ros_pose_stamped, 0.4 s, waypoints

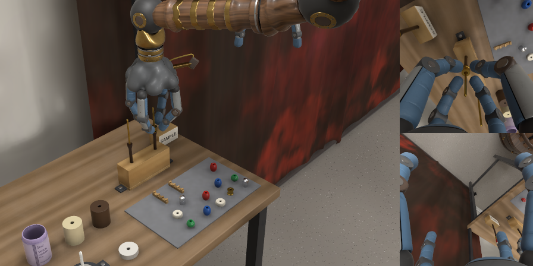R 659 -231 278, 0 0 -100, 0 100 0, 195, tips 0 -110 179, 109 0 179, 0 109 179, -109 0 179. L 668 170 140, 0 0 -100, -89 -45 0, 25, tips 0 22 179, 22 0 178, 0 -22 179, -22 0 179. Camera -237 864 852, 61 -57 -55, -68 -73 0
right_pose: {position: {x: 0.6595, y: -0.2306, z: 0.2775}, orientation: {x: 0.000, y: -1.000, z: 0.000, w: 0.001}}
right_gripper: {position: 0.1954}
right_thumb: {thumb_x: 0.0000, thumb_y: -0.1096, thumb_z: 0.1789}
right_index: {index_x: 0.1094, index_y: 0.0000, index_z: 0.1790}
right_middle: {middle_x: 0.0000, middle_y: 0.1094, middle_z: 0.1790}
right_ring: {ring_x: -0.1094, ring_y: 0.0000, ring_z: 0.1790}
left_pose: {position: {x: 0.6679, y: 0.1701, z: 0.1398}, orientation: {x: -0.852, y: 0.523, z: 0.000, w: 0.002}}
left_gripper: {position: 0.0246}
left_thumb: {thumb_x: 0.0000, thumb_y: 0.0222, thumb_z: 0.1790}
left_index: {index_x: 0.0217, index_y: 0.0004, index_z: 0.1784}
left_middle: {middle_x: 0.0000, middle_y: -0.0220, middle_z: 0.1787}
left_ring: {ring_x: -0.0216, ring_y: 0.0004, ring_z: 0.1789}

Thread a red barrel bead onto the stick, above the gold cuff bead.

right_pose: {position: {x: 0.6593, y: -0.2309, z: 0.2776}, orientation: {x: 0.000, y: -1.000, z: 0.001, w: 0.001}}
left_pose: {position: {x: 0.6611, y: 0.1672, z: 0.2117}, orientation: {x: -0.858, y: 0.513, z: -0.002, w: 0.003}}
left_gripper: {position: 0.0249}
left_thumb: {thumb_x: 0.0000, thumb_y: 0.0226, thumb_z: 0.1793}
left_index: {index_x: 0.0215, index_y: 0.0003, index_z: 0.1783}
left_middle: {middle_x: 0.0000, middle_y: -0.0218, middle_z: 0.1785}
left_ring: {ring_x: -0.0218, ring_y: 0.0004, ring_z: 0.1789}
